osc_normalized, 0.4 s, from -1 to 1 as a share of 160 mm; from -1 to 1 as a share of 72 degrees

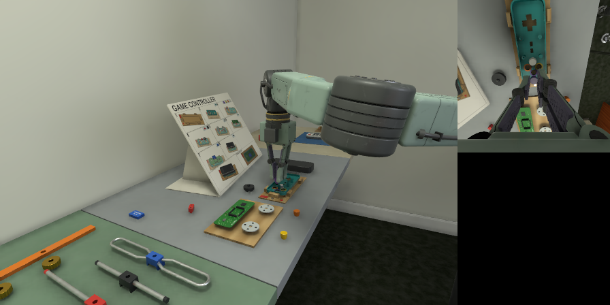R 626 -155 66, 0 1 -100, -87 49 0, 13. Base. Camera 657 561 342, 14 -95 -28, -99 -13 -4

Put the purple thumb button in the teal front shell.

[-0.004, -0.004, -0.029, 0.000, 0.000, 0.000, 0.82, 0.000, 0.000, 0.000]
